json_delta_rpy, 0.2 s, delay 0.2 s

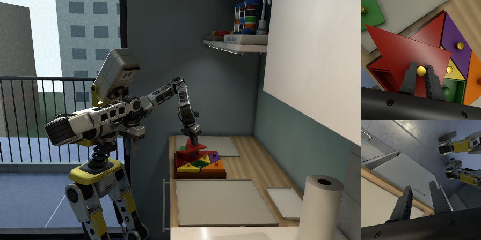R 321 -160 222, -1 0 -100, -99 13 1, 31. L 367 321 129, 11 35 -93, 96 -29 0, 16. Base. Camera 1060 -1064 697, -48 84 -27, 87 50 2

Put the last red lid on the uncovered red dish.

{"left": {"position": {"x": -6.1, "y": -20.7, "z": -6.2}, "rotation": {"roll": 0.3, "pitch": -0.1, "yaw": 2.4}, "grip": 0.00}}
